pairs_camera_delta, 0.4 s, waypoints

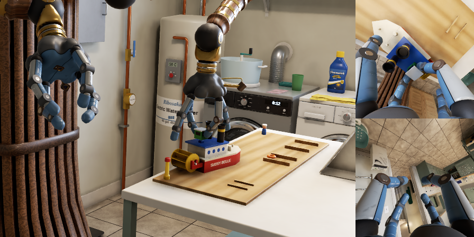R -212 -15 1031, 30 81 -50, 68 -55 -48, 56, tips 0 -38 179, 38 0 179, 0 38 179, -38 0 179. L 74 37 1584, -6 97 22, 69 20 -69, 24, tips 0 20 178, 115 0 177, 0 -23 179, -116 0 177. Base. Camera 498, 6 -97 -22

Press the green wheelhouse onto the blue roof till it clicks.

R: position x=+0 y=+0 z=+0 grip=-1 index index_x=+0 index_y=+0 index_z=+0 middle middle_x=+0 middle_y=+0 middle_z=+0 ring ring_x=+0 ring_y=+0 ring_z=+0 | L: position x=+0 y=+2 z=+0 rotation rx=-0.4 ry=-0.4 rz=-0.8 grip=-15 thumb thumb_x=+0 thumb_y=-14 thumb_z=-7 index index_x=+0 index_y=+0 index_z=+0 middle middle_x=+0 middle_y=+21 middle_z=-11 ring ring_x=+0 ring_y=+0 ring_z=+0 | base forward=+0 left=+0 turn_left=+0.0
